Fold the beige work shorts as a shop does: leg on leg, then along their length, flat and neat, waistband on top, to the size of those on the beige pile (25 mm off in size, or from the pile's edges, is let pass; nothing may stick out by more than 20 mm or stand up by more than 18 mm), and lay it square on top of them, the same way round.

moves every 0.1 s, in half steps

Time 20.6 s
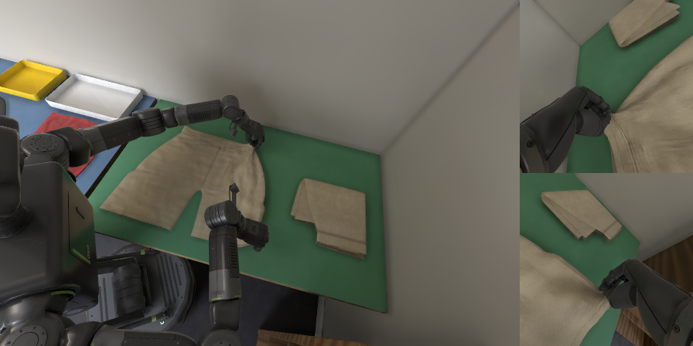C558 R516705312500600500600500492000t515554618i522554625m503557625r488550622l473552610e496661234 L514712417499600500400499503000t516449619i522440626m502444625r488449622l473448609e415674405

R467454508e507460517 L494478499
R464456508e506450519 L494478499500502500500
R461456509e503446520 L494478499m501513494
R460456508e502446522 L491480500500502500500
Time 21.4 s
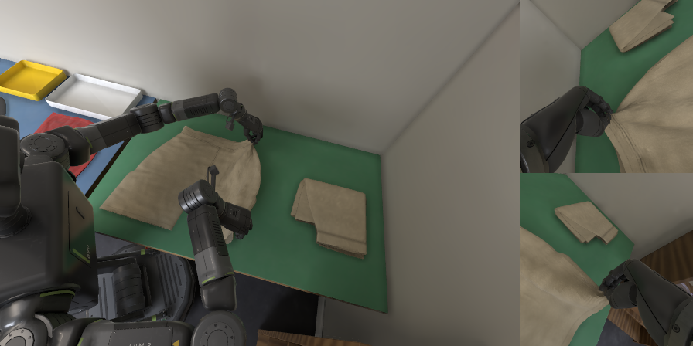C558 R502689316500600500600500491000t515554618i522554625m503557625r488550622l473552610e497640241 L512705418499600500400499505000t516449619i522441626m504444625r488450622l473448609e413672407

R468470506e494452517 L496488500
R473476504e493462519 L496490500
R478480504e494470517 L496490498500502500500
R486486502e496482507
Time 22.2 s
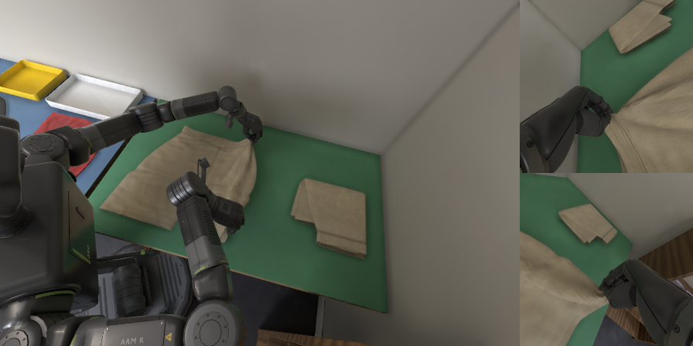C558 R496684318500600500600501492000t515554618i522554625m503557625r488550622l473552610e495631245 L511704418499600500400499506000t516449619i522441626m504444625r488450622l473448609e413671407

hold
hold
hold
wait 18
B495504500
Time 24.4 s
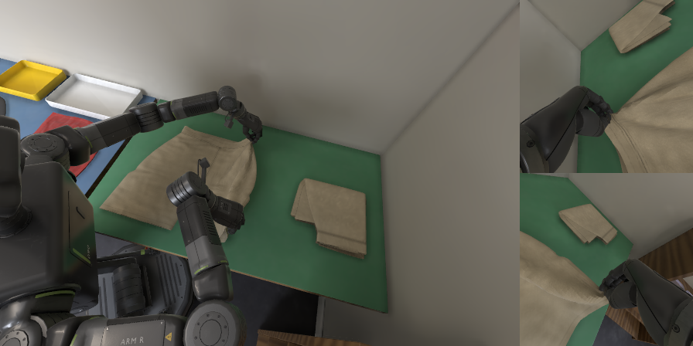C558 R496684318499600500600501492000t515554618i522554625m503557625r488550622l473552610e495631245 L511704418499600500400499506000t516449619i522441626m504444625r488450622l473448609e413671407

B486510500
B475518500
B466525500
B458531500
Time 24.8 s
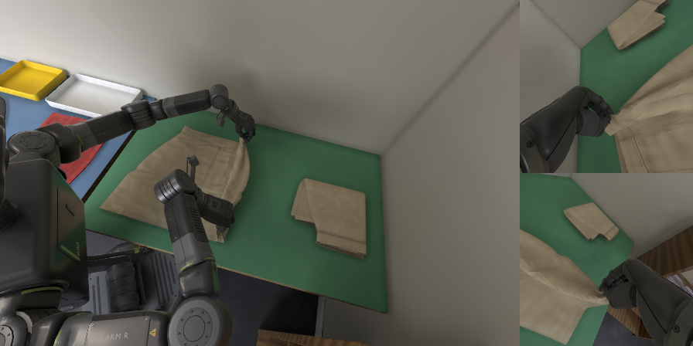C558 R485684320499600501600501492000t515554618i522554625m503557625r488550622l473552610e485631247 L500703420499600500400499506000t516449619i522441626m504444625r488450622l473448609e401671410

B452536500
B448539500
B447540499
R501500498 B447539499
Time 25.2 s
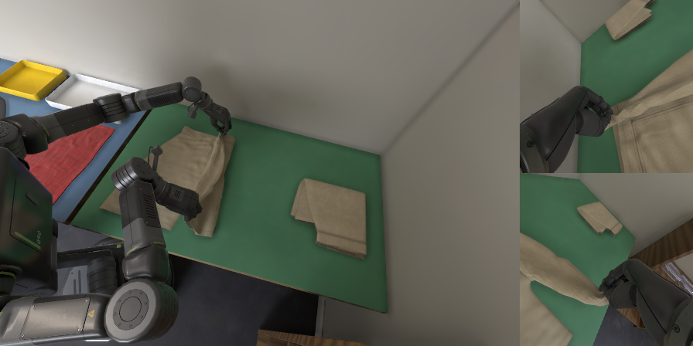C558 R459684326500600500600500492000t515554618i522554625m503557625r488550622l473552610e459631253 L474703427499600500400499506000t516449619i522441626m504444625r488450622l473448609e376671416

B449538500
B455534500
B460529500
B468523500
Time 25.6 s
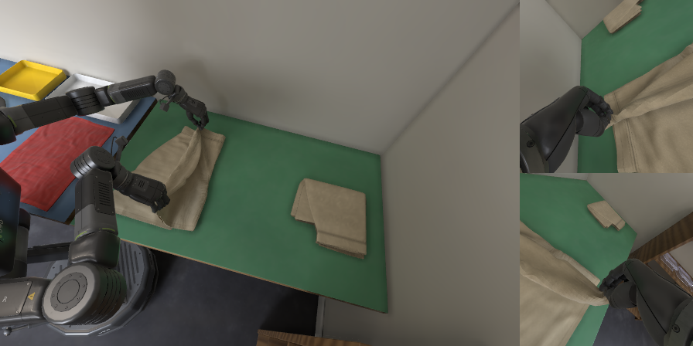C558 R438684331500600500600500491000t515554618i522554625m503557625r488550622l473552610e435631258 L453703432500600500400500506000t516449619i522441626m504444625r488450622l473448609e353671421

B478516500
B488509500
hold
hold
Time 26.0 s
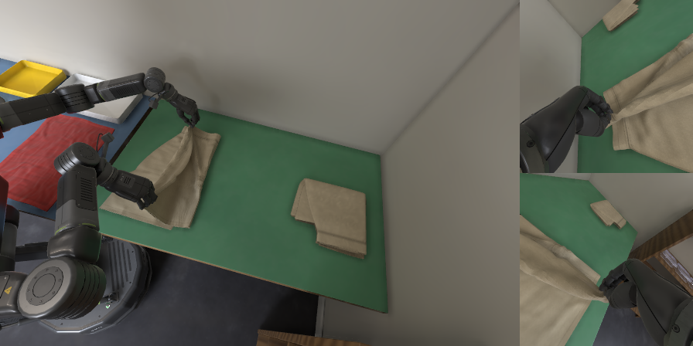C558 R428684333500600500600500491000t515554618i522554625m503557625r488550622l473552610e427631260 L443703434499600500400499506000t516449619i522441626m504444625r488450622l473448609e345671423

hold
hold
hold
hold
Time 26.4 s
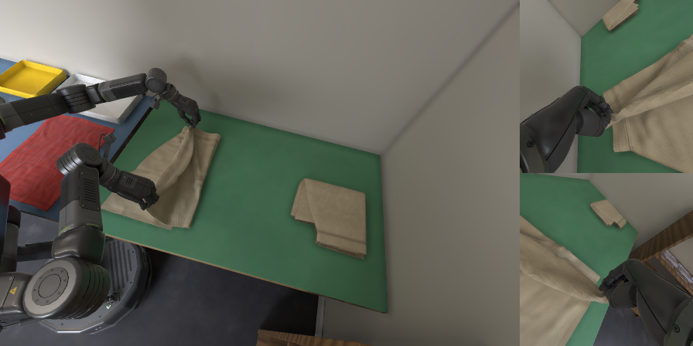C558 R429684333499600500600501491000t515554618i522554625m503557625r488550622l473552610e428631260 L444704434499600500400499506000t516449619i522441626m504444625r488450622l473448609e345671423

hold
hold
hold
hold
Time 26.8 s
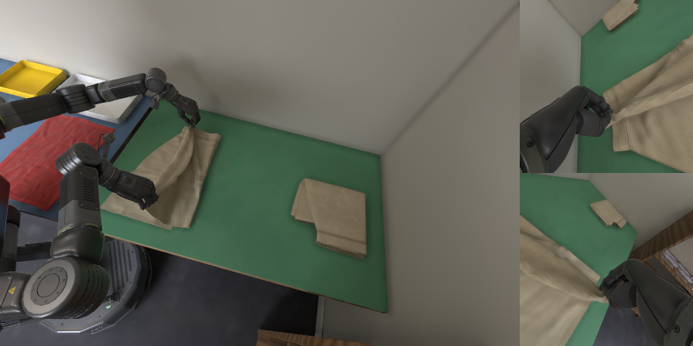C558 R428684333499600500600501491000t515554618i522554625m503557625r488550622l473552610e428631260 L443704434499600500400499506000t516449619i522441626m504444625r488450622l473448609e345671423

hold
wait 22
L502498496 B499501500
L506498497 B497502500
L509496496 B495503500
